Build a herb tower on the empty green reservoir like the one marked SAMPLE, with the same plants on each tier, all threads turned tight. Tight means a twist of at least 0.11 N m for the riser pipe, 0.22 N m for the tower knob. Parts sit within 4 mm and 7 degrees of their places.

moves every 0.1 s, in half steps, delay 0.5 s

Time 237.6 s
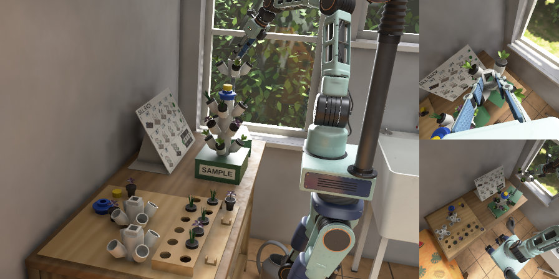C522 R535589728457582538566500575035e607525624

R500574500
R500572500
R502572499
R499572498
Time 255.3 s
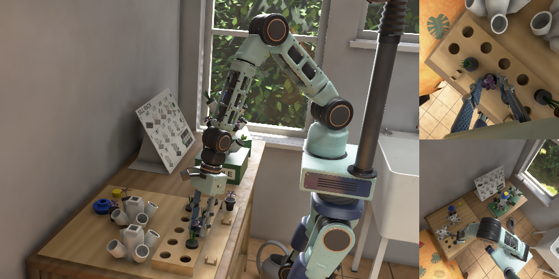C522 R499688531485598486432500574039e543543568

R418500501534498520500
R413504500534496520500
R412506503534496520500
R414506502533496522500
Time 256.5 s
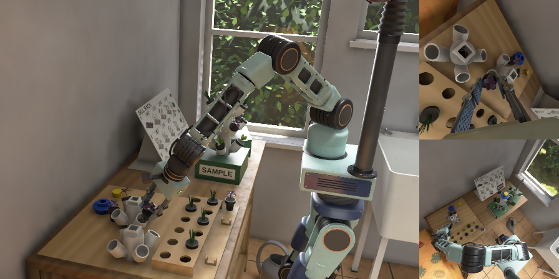C522 R461675532458584535437445556038e548555538

hold
R496512508498498501500
R493526517
R489534523
R489532518
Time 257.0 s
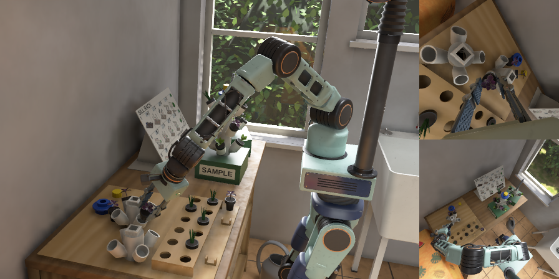C522 R460675532457583536438444555038e548557537

R490526514
R493518511
hold
R499502503501500502516
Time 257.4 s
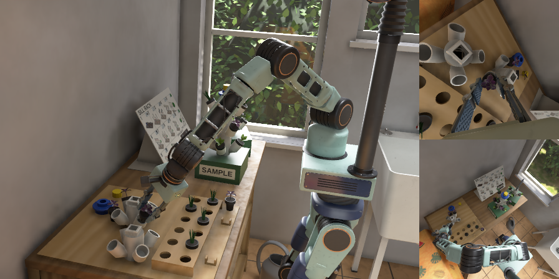C522 R459678535457583535437444555038e547558537

R500500500
R502500499500500500500
R500500500
hold
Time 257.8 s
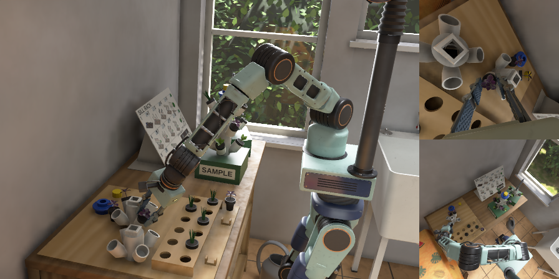C522 R458683538457583535438445555038e544562536

hold
hold
R512478492
R523456481
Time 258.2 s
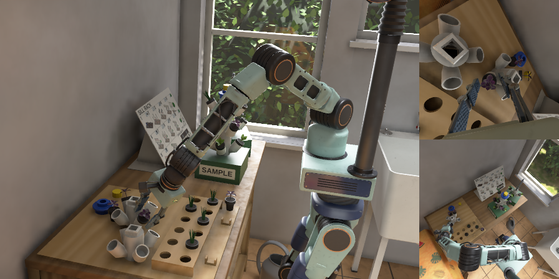C522 R458684538456583535438444555054e544562536

R532442476
R536442483501502497500
R549452502499508492500
R564464525499514484500
R572478549497520478500
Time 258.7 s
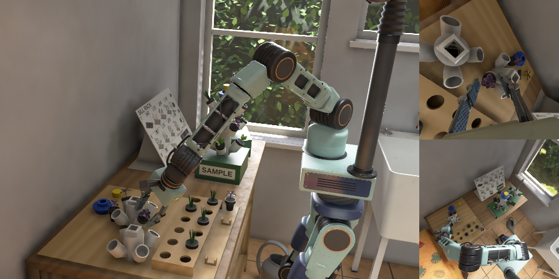C522 R459680536456583535438444555054e545561536

R575490565496524476500
R576498573495524474500
R579500574495526472500
R577502577495526472500
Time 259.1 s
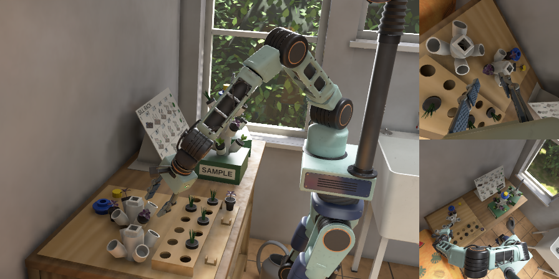C522 R469669535460585536438447557054e552551539

R577502575493526473500
R577502575491526474500
R576504571491526474500
R573508570489526474500
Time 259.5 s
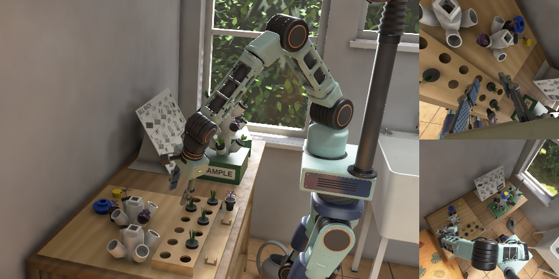C522 R485667549482591537440460569054e553542549

R570512567489526474500
R563518561487524475500
R556526551488524477500
R540532537489522481500
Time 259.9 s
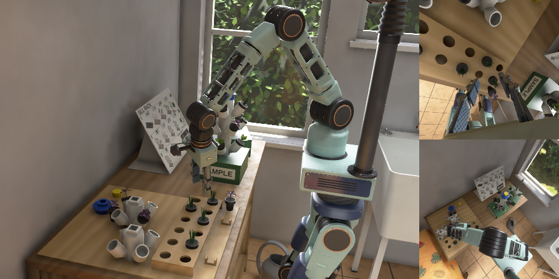C522 R502667565506594533448475582054e553537561

R525534523492516484500
R510522509495508491500
hold
R500500500
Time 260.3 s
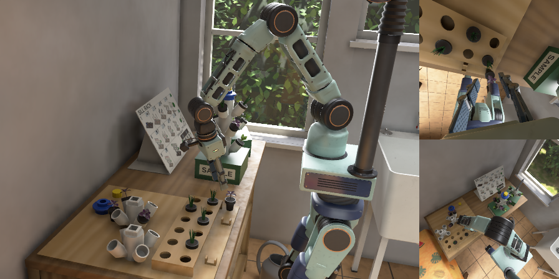C522 R517671578529594520462492592054e551536573

hold
hold
R508518504
R517536505
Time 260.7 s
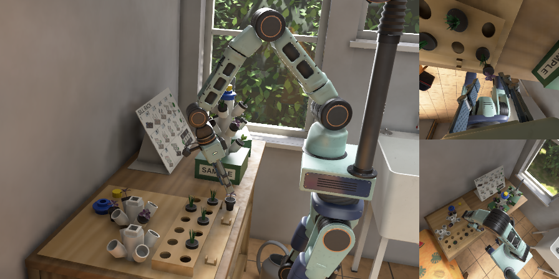C522 R521676582539591512471501596054e544540579

R521546505
R519544506
R517536505
R510526503
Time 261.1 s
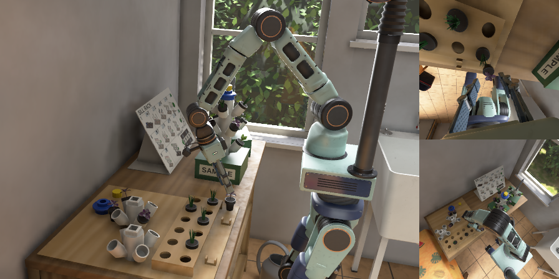C522 R521676582539591512471500596054e544540579

R505514502
R503504501
hold
R499498498502500499483
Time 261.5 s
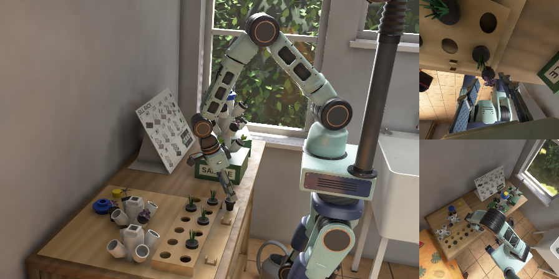C522 R526686584539591512471500596054e540544579

hold
R500500500500500500500
hold
hold
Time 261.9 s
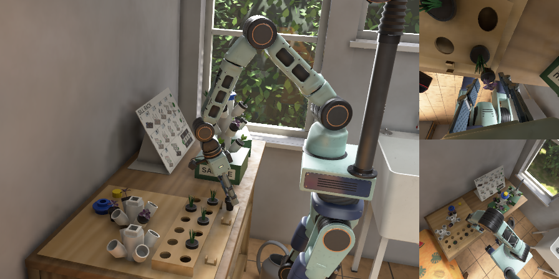C522 R527689584539591512471500596054e538546578

R500500500500500500497
hold
hold
R500472500
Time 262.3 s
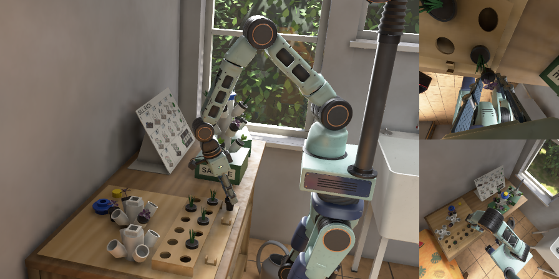C522 R527688584539591512471500596038e538546578

R498444501
R491426505498498501500
R479424512498496501500
R453436525496492501500
R428454531495490504500
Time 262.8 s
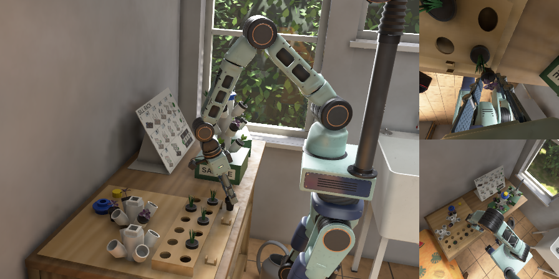C522 R527688584539591512471500596038e538546578

R409474523491492510500
R398488506486494515500
R399500484483498523500
R399508465482502527500
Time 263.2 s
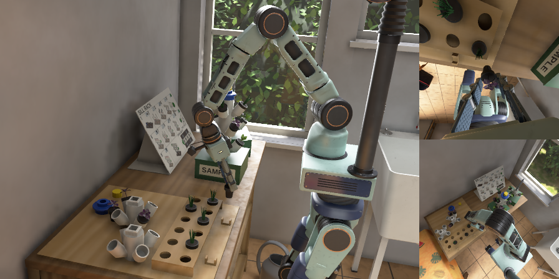C522 R525674585538592512469500595038e547538580

R407516452481506530500
R408520443480508533500
R416522440481510532500
R421522438481510532500
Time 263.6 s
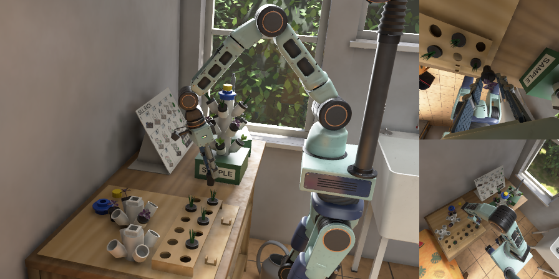C522 R506667589532595507463505593038e546538585

R433520447485508529500
R450516460488506521500
R473508476494504513500
hold
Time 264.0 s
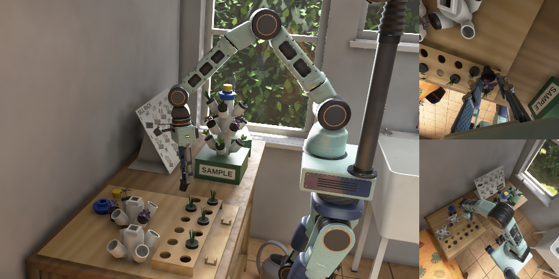C522 R488669582514599495465510593038e543541589

hold
hold
hold
R492512494498500501500
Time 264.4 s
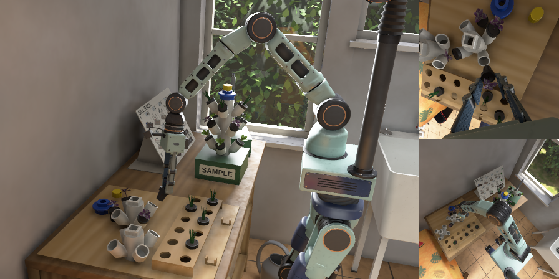C522 R471674569492598482468514594038e540544590

R483526489497498499500
R478534486
R480532486
R484526491
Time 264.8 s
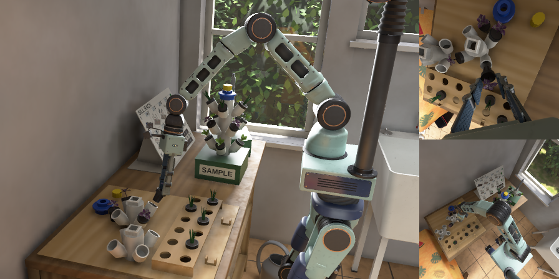C522 R470674568489598481468514594038e539544590

R487518494
R495510498
R499502498501500502515
hold
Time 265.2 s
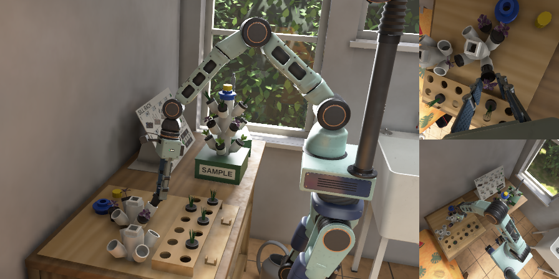C522 R467679566490597480468516593038e536549590

hold
hold
hold
hold
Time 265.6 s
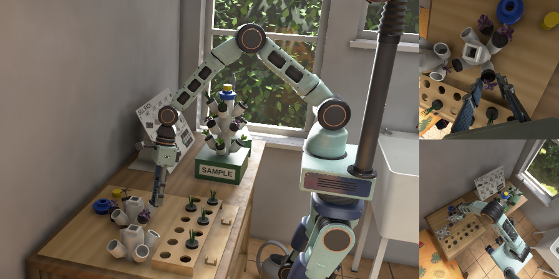C522 R464683564490597480468516593038e532553589

R502472506
R503444509500502500500
R501430504501510504500
R495434493505518507500
R487450481506526511500
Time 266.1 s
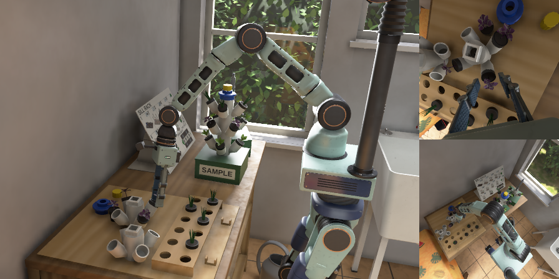C522 R464683564489597480467515593053e533552589

R482466472507532514500
R483478470510534516500
R483484468508532518500
R485490469507532521500
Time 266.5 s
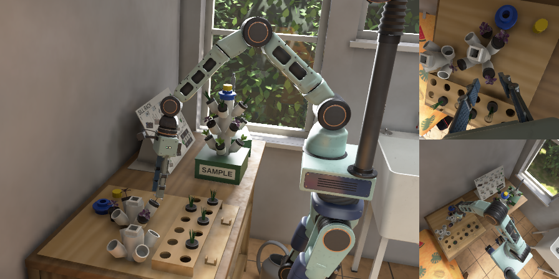C522 R465673566487597481470514594053e538546589

R489496474509530525500
R493500475509526526500
R498506475510524528500
R499508479509520526500
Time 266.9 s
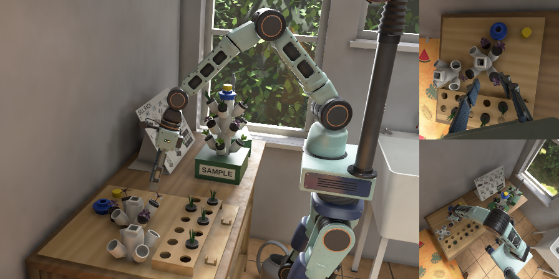C522 R462665561474596491491507599053e545540577

R499508485507514521500
R499506496504508511500
R500502500502502506500
hold
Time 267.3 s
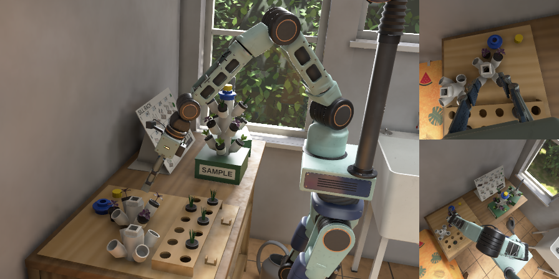C522 R459664555457590504512502599053e552540558

hold
hold
R488518502
R479536505
